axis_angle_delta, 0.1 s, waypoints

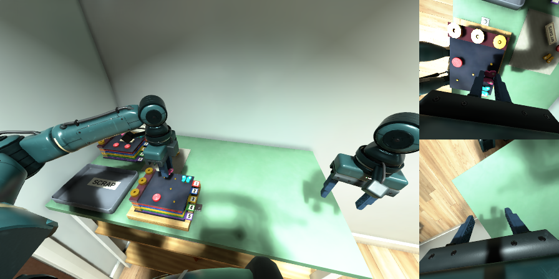R 434 -240 939, 1 0 -100, 16 99 0, 68. L 402 252 924, -1 0 -100, 100 9 -1, 23. Base. Camera 112 25 1310, 76 22 -61, 28 -96 0

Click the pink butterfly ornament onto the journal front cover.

right position: 0.0 0.0 0.0; rotation: -0.51 -0.17 -0.84 0.2
left position: 0.0 0.6 -0.6; rotation: 0.84 0.26 0.48 0.5; gripper: 1.1
base: 0.1 0.0 -0.1
